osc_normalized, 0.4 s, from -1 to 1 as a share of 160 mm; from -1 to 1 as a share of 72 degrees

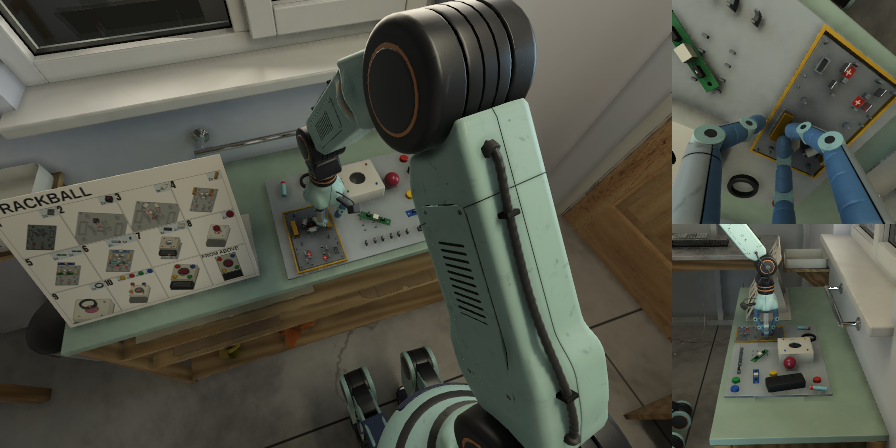R 476 84 47, -1 0 -100, -1 100 0, 19, tips 0 -32 147, 9 5 147, -9 5 147. Base. Head -17 57. Camera 46 189 698, 52 -16 -84, -30 -95 0

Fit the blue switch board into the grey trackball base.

[-0.013, -0.164, 0.041, 0.000, 0.000, -0.126, 0.73, 0.000, 0.000, 0.000, 0.000, 0.000, 0.000, 0.000, 0.000, 0.000, 0.000, 0.000, 0.000, 0.000, 0.000]
